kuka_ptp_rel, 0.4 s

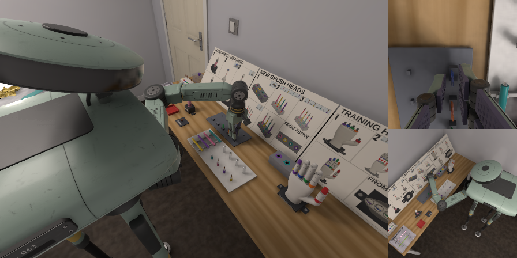R joints -70 98 83 115 80 94 51, 658 91 54, 0 1 -100, -99 12 0, 16. Torso joints 602. Base. Camera 123 -383 723, 40 63 -67, 81 -58 -7

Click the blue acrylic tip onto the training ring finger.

PTP_REL {A1 -0.06, A2 -0.05, A3 0.16, A4 -0.01, A5 0.10, A6 -0.11, A7 -0.38}
GRIP(0.0)
